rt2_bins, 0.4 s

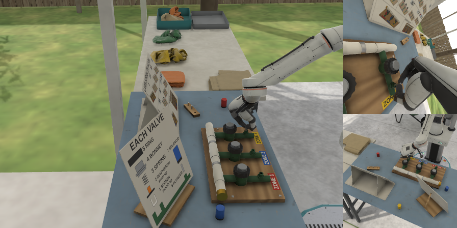R 590 -107 918, -40 -10 -91, 49 -86 -13, 0, tips 25 53 154, 26 77 156, 9 64 89, -15 61 80, -31 59 72. Base. Camera 887 1140 1723, 2 -86 -51, -100 -2 -1

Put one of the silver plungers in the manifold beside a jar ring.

0 128 129 127 119 122 128 255 128 128 128 128 128 128 128 128 128 128 128 128 128 128 128 128 128 128
